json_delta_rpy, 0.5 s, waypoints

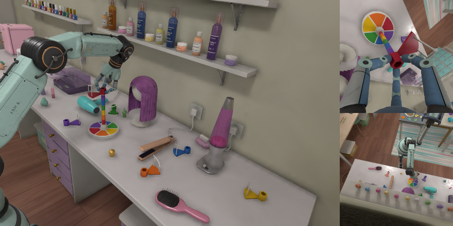R 552 27 255, -3 43 -90, -5 90 43, 26, tips 0 -21 146, 19 11 146, -18 10 146. Base. Camera -255 -663 693, 83 32 -46, 42 -90 12

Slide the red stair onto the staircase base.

{"arm": {"position": {"x": 1.0, "y": 0.5, "z": -19.5}, "rotation": {"roll": 0.0, "pitch": -0.1, "yaw": 0.0}, "grip": 0.08, "thumb": {"thumb_x": 0.0, "thumb_y": 6.6, "thumb_z": -2.9}, "index": {"index_x": -9.8, "index_y": -4.2, "index_z": -4.0}, "middle": {"middle_x": 9.0, "middle_y": -4.0, "middle_z": -3.0}}, "base": {"forward": -0.2, "left": 0.0, "turn_left": 0.0}}
